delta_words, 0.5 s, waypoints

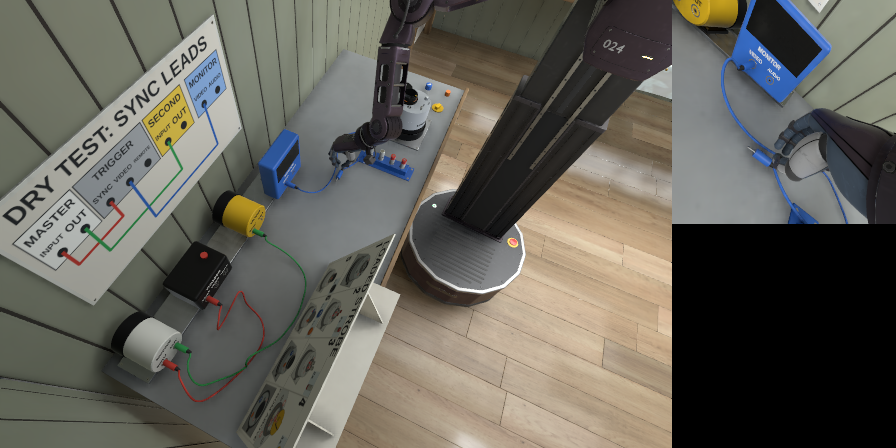R 56 821 659, -1 100 -3, -92 0 39, 5, tips 14 33 101, 20 51 104, 5 51 103, -8 34 54, -18 33 49. Base. Camera 1644, 4 87 49, 100 -5 0

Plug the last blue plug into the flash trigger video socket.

R left 1 down 26 near 8 tipaway 0 open 12t498490503i501503501m500503502r500500501l500500501
